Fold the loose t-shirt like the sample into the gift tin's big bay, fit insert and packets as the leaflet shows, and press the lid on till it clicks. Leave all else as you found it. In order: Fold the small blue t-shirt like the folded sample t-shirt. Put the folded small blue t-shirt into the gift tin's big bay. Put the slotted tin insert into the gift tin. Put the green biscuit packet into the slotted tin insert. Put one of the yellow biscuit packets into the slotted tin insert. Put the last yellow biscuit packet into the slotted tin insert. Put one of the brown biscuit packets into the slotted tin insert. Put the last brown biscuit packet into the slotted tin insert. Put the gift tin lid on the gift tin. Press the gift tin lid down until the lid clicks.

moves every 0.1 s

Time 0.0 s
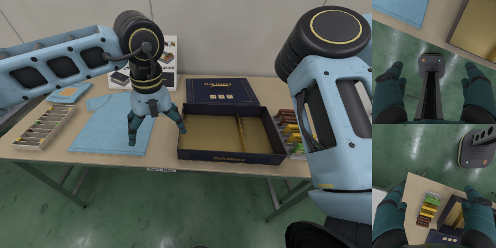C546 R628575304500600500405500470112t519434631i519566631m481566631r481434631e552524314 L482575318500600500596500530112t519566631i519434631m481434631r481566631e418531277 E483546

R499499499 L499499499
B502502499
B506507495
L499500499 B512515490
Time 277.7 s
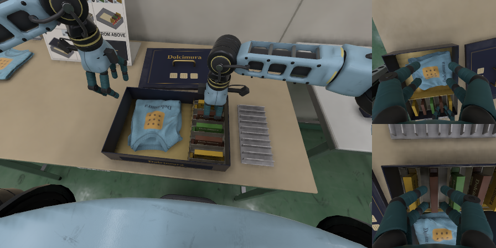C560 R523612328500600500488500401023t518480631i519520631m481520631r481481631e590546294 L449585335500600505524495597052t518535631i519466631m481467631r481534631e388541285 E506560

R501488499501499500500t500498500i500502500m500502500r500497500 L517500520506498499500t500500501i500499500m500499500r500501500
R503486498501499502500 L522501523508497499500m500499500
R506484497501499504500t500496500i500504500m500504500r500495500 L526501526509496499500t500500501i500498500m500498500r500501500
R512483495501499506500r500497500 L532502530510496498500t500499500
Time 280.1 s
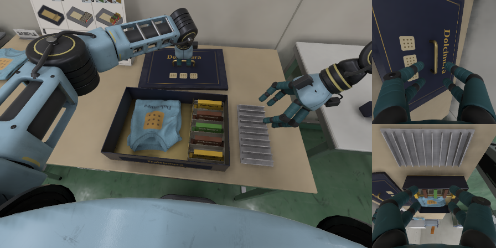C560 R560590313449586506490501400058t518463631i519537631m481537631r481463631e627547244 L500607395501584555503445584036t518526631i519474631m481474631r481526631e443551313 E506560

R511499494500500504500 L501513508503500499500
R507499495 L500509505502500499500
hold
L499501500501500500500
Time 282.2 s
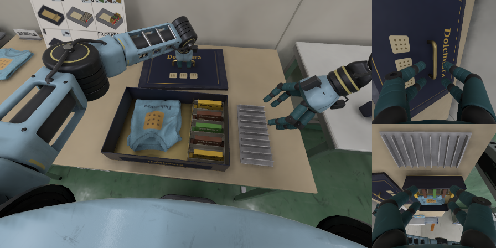C560 R563590312446584505490500400060t518462631i519538631m481538631r481462631e628548241 L500613399502582557503443582032t518524631i519476631m481476631r481524631e447555312 E506560

L498505503
L498505503
L499505503
L499505504
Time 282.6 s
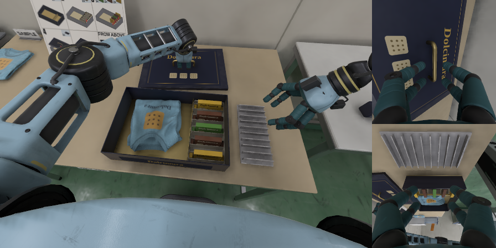C560 R563590312446584506490500400060t518462631i519538631m481538631r481462631e628548241 L500615401502582558503442582031t518524632i519476631m481476631r481524631e448556312 E506560

L499505504t500499499r500499500
L499505504i500501500m500501500
L499505503501499500500
L498505503
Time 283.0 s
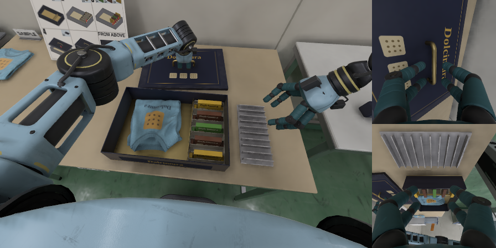C560 R563590312446584505490500400060t518462631i519538631m481538631r481462631e628548241 L500617402501582558502442582030t518523631i519477631m481477631r481523631e451557311 E506560

L498505503
L498505503
L499505503t500499500i500503500m500503500r500497500
L499505503t500494498i500510497m500510497r500490497
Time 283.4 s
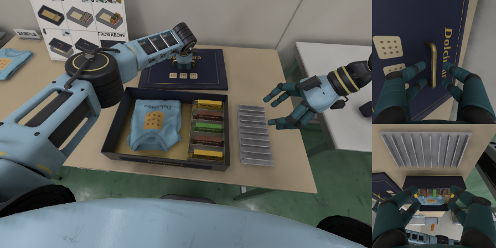C560 R563590312446584505490500400060t518462631i519538631m481538631r481462631e628548241 L499619404501581558502442581028t518522631i519478631m481478631r481522631e454559311 E506560

L499505503t500497499i500504499m500504499r500496499
L499505503501500499500t500501501i500499501m500498501r500502501
L499505503t500503502m500496502r500505502
L498505503
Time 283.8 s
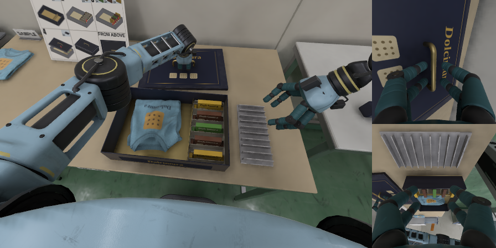C560 R563590312446584505490500400060t518462631i519538631m481538631r481462631e628548241 L500621406502581558502442581026t518522631i519480631m481480631r481521631e458560310 E506560

L498505503
Lm500499500
hold
hold
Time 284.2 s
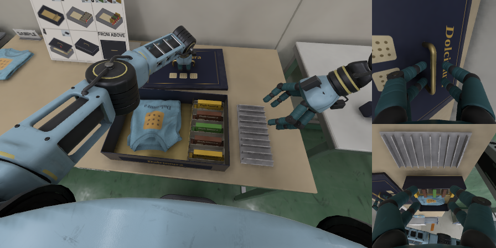C560 R563590312446584505490500400060t518462631i519538631m481538631r481462631e627548241 L499622407502581559502441581027t518522631i519479631m481479631r481522631e463562308 E506560

L498499498
hold
hold
hold
hold
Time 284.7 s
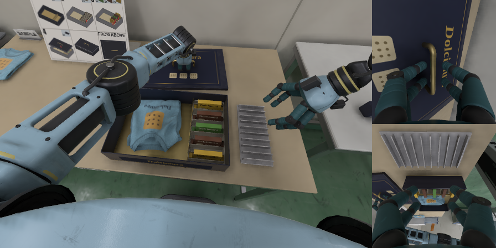C560 R563590312446584505490500400060t518462631i519538631m481538631r481462631e628548241 L499622407502581559502441581027t518522631i519479631m481478631r481522631e464562308 E506560

L498499497t500497500i500503500m500503500r500497500
L497500496t500495498i500507498m500506498r500493498
Lt500486495i500520493m500520493r500480493
Lt500495500i500505500m500505500r500495500
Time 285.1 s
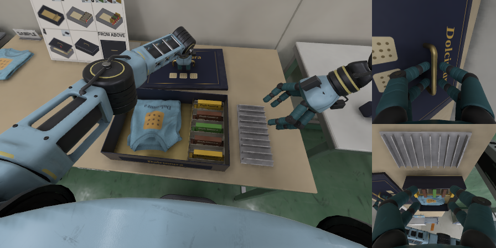C560 R563590312446584505490500400060t518462631i519538631m481538631r481462631e628548241 L499623406502581559502441581015t518516630i519485630m481484630r481515630e461562308 E506560

Li500502501r500498501
Lt500501503i500494503m500493503r500506503
Lt500497501
L498499498t500495500
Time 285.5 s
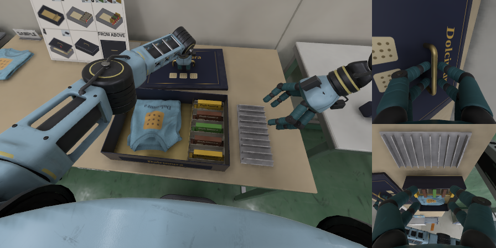C560 R563590312446584505490500400060t518462631i519538631m481538631r481462631e628548241 L499623406502581559502441581011t518512631i519485631m481484631r481515631e461562308 E506560

Lt500494499i500498500
Lt500495500r500501500
Lt500495500
Li500501500m500501500r500498500
Lt500490494i500518492m500518492r500482492
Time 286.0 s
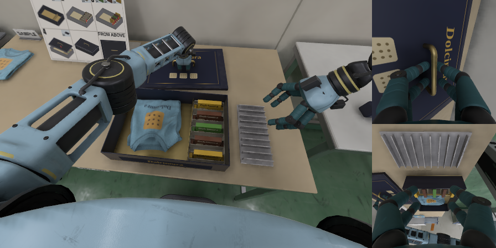C560 R563590312446584505490500400060t518462631i519538631m481538631r481462631e628548241 L499623407502581559502441581006t518507632i519484631m481483631r481516631e461562308 E506560

Lt500481487i500532482m500532482r500468482
Lt500476483i500538474m500538474r500463474
Lt500481486i500530478m500529479r500473480
Lt500479486i500531477m500528480r500475481
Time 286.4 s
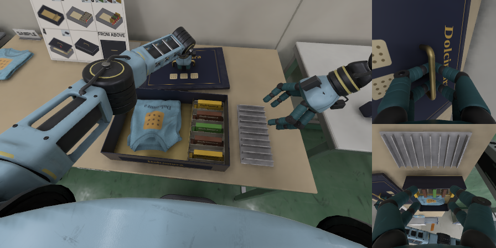C560 R563590312446584505490500400060t518462631i519538631m481538631r481462631e628548241 L499623406502581559502441581000t518502628i519493628m481495627r481501625e461562308 E506560

Lt500502503i500497503m500491504r500512506
Lt500498499i500506498m500504499r500499501
Lt500488493i500521488m500520489r500485492
Lt500500501i500496501m500496502r500502503
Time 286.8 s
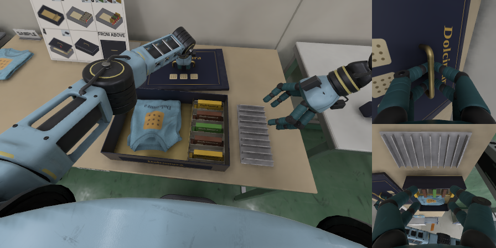C560 R563590312446584505490500400060t518462631i519538631m481538631r481462631e628548241 L499623406502581559502441581000t518503629i519492629m481492629r481504627e461562308 E506560

Lt500501502i500495502r500503504
Lr500502503
Lr500499502
Lt500491495i500516493m500517493r500486493
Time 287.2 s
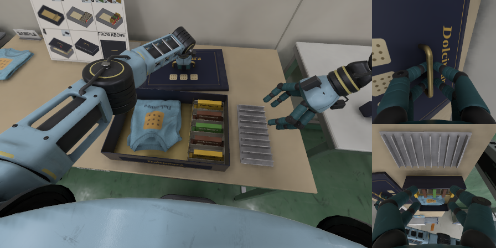C560 R563590312446584506490500400060t518462631i519538631m481538631r481462631e628548241 L499623407502581559502441581001t518504631i519487631m481487631r481506631e461562308 E506560

Lt500481488i500531482m500532481r500473481
Lt500476482i500538472m500539471r500467471
Lt500483488i500529480m500528480r500476481
Lt500488493i500522487m500520488r500485489
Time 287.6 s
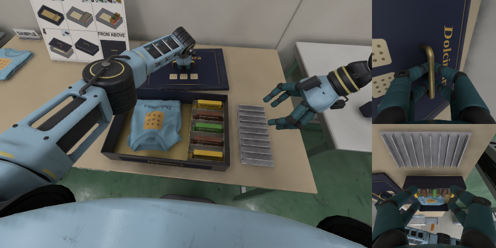C560 R563590312446584505490500400060t518462631i519538631m481538631r481462631e628548241 L499623406502581559502441581000t518500628i519491630m481493629r481499627e461562308 E506560

Lt500495497i500512494m500511494r500494496
L498496497t500501501i500502499m500501499r500504501
L498494497t500503501i500499500m500498500r500506502
L498490497r500506502
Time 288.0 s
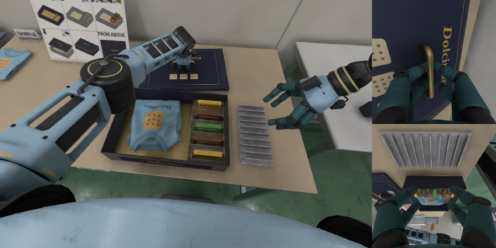C560 R563590312446584505490500400060t518462631i519538631m481538631r481462631e628548241 L499622406502581559502441581000t518503629i519489630m481490630r481503628e460561309 E506560

L498487497r500503501
L499484497t500491495i500516492m500516492r500487493
L498482496t500481487i500530480m500530480r500472480
L499480496t500477484i500536473m500535473r500468473
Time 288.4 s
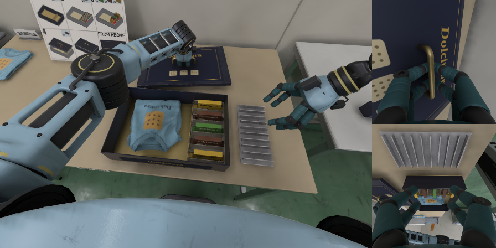C560 R563590312446584505490500400060t518462631i519538631m481538631r481462631e628548241 L499617406502581559502441581000t518501628i519491629m481493628r481501627e457559310 E506560

L498479496t500484489i500528481m500527481r500476482
L498479495t500490494i500519489m500517490r500487491
L498478495t500497498i500510494m500508495r500496497
L498478494t500490494i500521487m500521487r500484489
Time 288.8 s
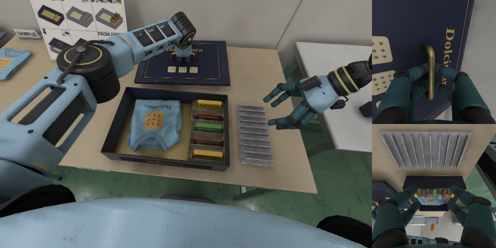C560 R563590312446584505490500400060t518462631i519538631m481538631r481462631e628548241 L499612405502581559502441581000t518501627i519492629m481492629r481501626e453556311 E506560

L498477493t500481487i500532475m500533475r500472478
L498478491t500480487i500533475
L497479490t500480487i500534475m500534475
L498480489
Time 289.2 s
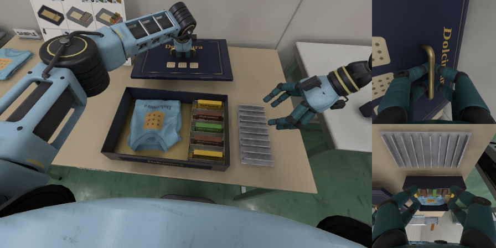C560 R563590312446584505490500400060t518462631i519538631m481538631r481462631e628548241 L498604403502581559502441581000t518499626i519492629m481491629r481500626e448552312 E506560

L497481489m500535474r500472478
L498482489t501481487
L497484490i500535474
L498486491t501480488m500536474
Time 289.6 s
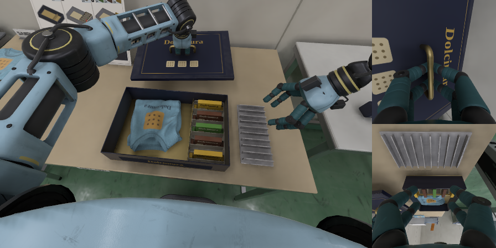C560 R563590312446584505490500400060t518462631i519538631m481538631r481462631e628548241 L498598400502581559502441581000t519499626i519491630m481491629r481500626e443549313 E506560

L497488492i500536473r500471478
L498491493
Lt500509504i500497501m500496502r500505505
Lr500504505
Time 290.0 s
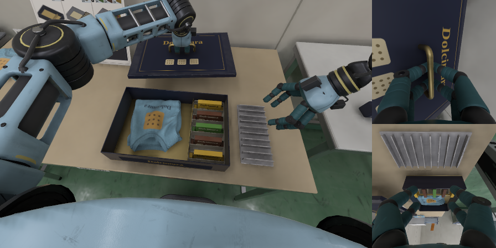C560 R563590312446584505490500400060t518462631i519538631m481538631r481462631e628548241 L498596398502581559502441581000t519501628i519490630m481490630r481501628e441547313 E506560

Lt500499500i500511496m500511496r500496499
L499499499t500485492i500527485m500528484r500480486
Lt500475483i500539472m500540471r500468472
Li500535473m500537472
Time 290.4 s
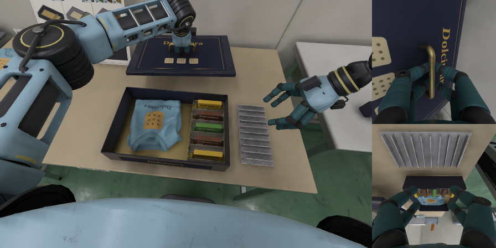C560 R563590312446584505490500400060t518462631i519538631m481538631r481462631e628548241 L498596398502581559502441581000t519500628i519493629m481493630r481500628e441547313 E506560

L499499498t500477485i500536473m500536472r500469474
L499499497t500480486
L498499491r500471476
L497499484
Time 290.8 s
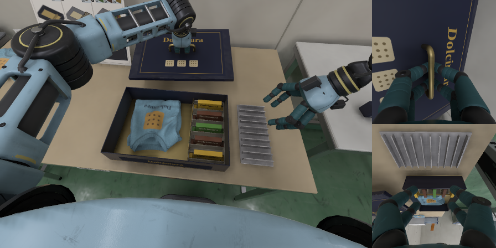C560 R563590312446584505490500400060t518462631i519538631m481538631r481462631e628548241 L498596398502581559502441581000t519500627i519492630m481492630r481500627e441547312 E506560

L496498476501501500500i500536472
L495498471m500537471
L494498466
L494499462501500500500
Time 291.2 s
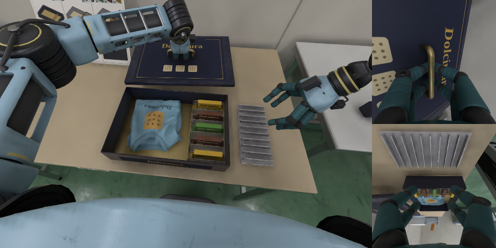C560 R563590312446584505490500400060t518462631i519538631m481538631r481462631e628548241 L497596389502580560503440580000t519500627i519491631m481491630r481500627e433546312 E506560

L494500459e475494495
L494500457501501500500
L493499455
L493499454500501501500
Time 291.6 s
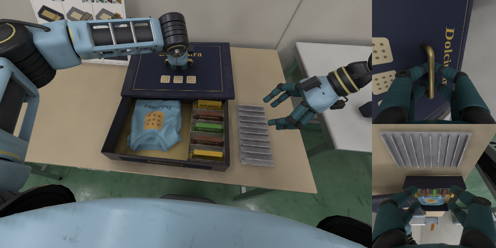C560 R563590312446584505490500400060t518462631i519538631m481538631r481462631e628548241 L495596374503579561503439579000t519500627i519491631m481491630r481500627e424545310 E506560

L493499454500501501500
L494500454501501501500
L494500454501501500500
L494500454501501500500e485496494
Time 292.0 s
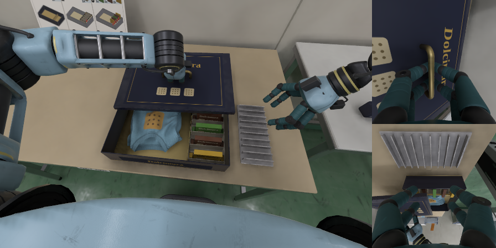C560 R563590312446584505490500400060t518462631i519538631m481538631r481462631e628548241 L493596361503578563504437578000t519500627i519491631m481491630r481500627e418544308 E506560

L494500456
L494499457501501500500
L494499459
L494500461501501501500
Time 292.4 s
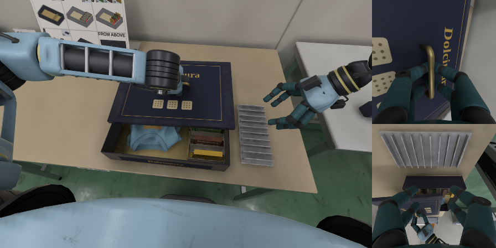C560 R563590312446584505490500400060t518462631i519538631m481538631r481462631e628548241 L491596345504577564505436577000t519500627i519491631m481491630r481500627e414543306 E506560

L495500464501501501500
L495500466
L496500468501501500500
L496500470
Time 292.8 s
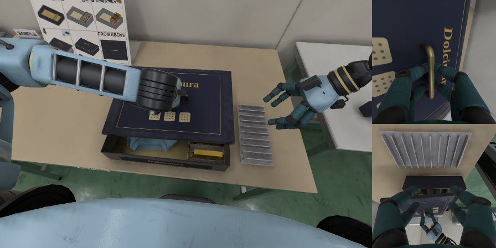C560 R563590312446584505490500400060t518462631i519538631m481538631r481462631e628548241 L490596334505576565507435576000t519500627i519491631m481491630r481500627e412543306 E506560

L496501473501501500500
L496502476e503499500
Re500499500 L496504479
L497506481
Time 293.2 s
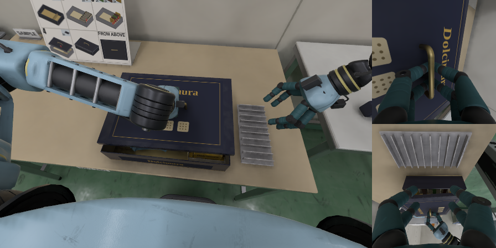C560 R563590312446584505490500400060t518462631i519538631m481538631r481462631e628548241 L489597328505575566507434575000t519500627i519491631m481491630r481500627e412543306 E506560

L498507484
L498507486
L498506489500501501500
L498504491
